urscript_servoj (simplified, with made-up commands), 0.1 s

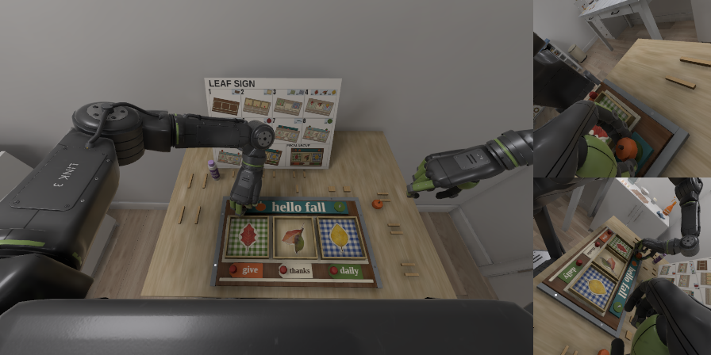R joints 66 94 -69 112 126 -76 -77, 313 -362 997, 0 0 -100, 1 100 0, 24, tips 16 20 107, 16 74 108, 6 43 74, -10 40 66, -21 39 60. L joints 82 12 -109 80 112 -93 -135, 374 69 849, 1 0 -100, 94 -35 1, 25, tips 15 -26 124, 24 -66 125, 6 -66 125, -10 -43 56, -22 -42 51. Torso joints 447. Base. Head 0 56. Camera 93 -3 1404, 56 0 -83, 0 -100 0
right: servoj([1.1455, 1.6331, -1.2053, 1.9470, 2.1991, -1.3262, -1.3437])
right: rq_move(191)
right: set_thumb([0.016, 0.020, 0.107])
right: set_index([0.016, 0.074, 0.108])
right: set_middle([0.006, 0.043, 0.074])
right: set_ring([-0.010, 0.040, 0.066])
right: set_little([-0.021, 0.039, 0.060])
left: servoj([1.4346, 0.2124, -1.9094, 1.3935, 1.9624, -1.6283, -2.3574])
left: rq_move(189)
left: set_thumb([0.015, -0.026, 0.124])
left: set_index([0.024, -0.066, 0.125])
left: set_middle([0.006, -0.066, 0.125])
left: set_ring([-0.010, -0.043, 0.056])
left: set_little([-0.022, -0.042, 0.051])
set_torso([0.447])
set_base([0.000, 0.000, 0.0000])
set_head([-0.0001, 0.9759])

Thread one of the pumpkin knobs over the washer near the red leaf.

left: servoj([1.4351, 0.2123, -1.9107, 1.3949, 1.9562, -1.6239, -2.3548])
left: rq_move(172)
left: set_thumb([0.015, -0.022, 0.124])
left: set_index([0.024, -0.070, 0.125])
left: set_middle([0.006, -0.070, 0.125])
left: set_little([-0.022, -0.042, 0.050])
set_base([0.000, 0.000, 0.0001])
set_head([0.0020, 0.9768])
